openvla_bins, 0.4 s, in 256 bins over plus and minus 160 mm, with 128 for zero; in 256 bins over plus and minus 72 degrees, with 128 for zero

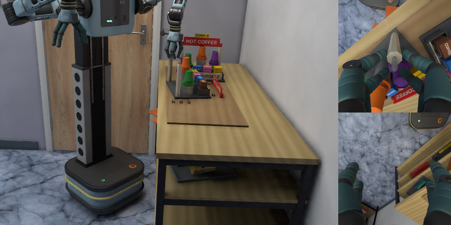R -414 -298 1460, -6 92 39, 67 -25 69, 112, tips 19 -66 131, 19 66 131, -19 66 131, -19 -66 131. L 25 -313 1909, -6 92 38, 57 -29 77, 20, tips 19 18 131, 19 -18 131, -19 -17 131, -19 17 131. Base. Camera 619, 6 -92 -39

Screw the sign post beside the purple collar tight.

128 128 128 128 128 128 255 128 128 128 128 128 128 128 128 128 128 128 128 128 128 128 128 128 128 51 128 129 128 128 126 128 128 132 128 128 124 128 128 128 128
